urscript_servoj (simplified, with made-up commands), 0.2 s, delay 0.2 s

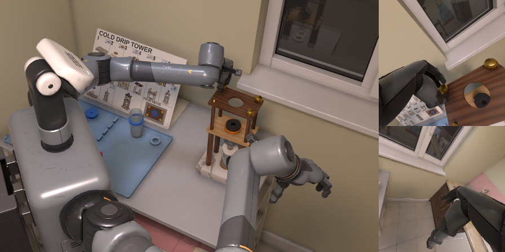R joints 79 94 -65 133 75 -69 64, 542 -224 1337, 0 0 -100, 100 0 0, 96, tips 17 -13 122, 29 106 123, 6 107 125, -18 107 121. L joints 37 55 -36 96 29 -90 80, 650 353 1162, 1 -1 -100, -70 -72 0, 27, tips 17 -25 123, 25 -69 125, 6 -68 125, -13 -40 65. Torso joints 868. Base. Camera -14 -780 2315, 30 62 -72, 91 -40 3
right: servoj([1.3796, 1.6421, -1.1402, 2.3146, 1.3007, -1.2006, 1.1142])
right: rq_move(0)
right: set_thumb([0.017, -0.013, 0.122])
right: set_index([0.029, 0.106, 0.123])
right: set_middle([0.006, 0.107, 0.125])
right: set_ring([-0.018, 0.107, 0.121])
left: servoj([0.6519, 0.9550, -0.6270, 1.6831, 0.5032, -1.5648, 1.4013])
left: rq_move(183)
left: set_thumb([0.017, -0.025, 0.123])
left: set_index([0.025, -0.069, 0.125])
left: set_middle([0.006, -0.068, 0.125])
left: set_ring([-0.013, -0.040, 0.065])
set_torso([0.868])
set_base([0.000, 0.000, 0.0000])

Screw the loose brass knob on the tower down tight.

right: servoj([1.3810, 1.6436, -1.1387, 2.3194, 1.3012, -1.2024, 1.1177])
left: servoj([0.7785, 0.7710, -0.6492, 1.4713, 0.4103, -1.8908, 1.7611])
left: set_middle([0.006, -0.069, 0.125])
left: set_ring([-0.013, -0.040, 0.067])
